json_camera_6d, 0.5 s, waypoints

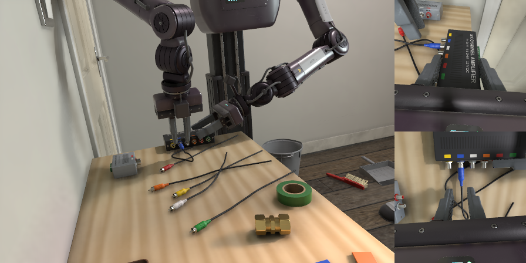R -42 14 793, 5 86 51, 95 -19 23, 21. L 3 -3 887, -86 51 -6, -22 -28 93, 60. Camera 317, -11 -94 -32
{"right": {"position": [-0.042, 0.014, 0.793], "rotation": [-0.296, -0.470, 0.831, 0.954, -0.192, 0.231], "gripper": 0.021}, "left": {"position": [0.003, -0.003, 0.887], "rotation": [-0.457, -0.818, -0.350, -0.223, -0.275, 0.935], "gripper": 0.060}}

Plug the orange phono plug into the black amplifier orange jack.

{"right": {"position": [-0.050, 0.016, 0.756], "rotation": [-0.588, -0.435, 0.682, 0.808, -0.265, 0.527], "gripper": 0.021}, "left": {"position": [0.008, 0.015, 0.892], "rotation": [-0.485, -0.793, -0.370, -0.244, -0.283, 0.927], "gripper": 0.049}}
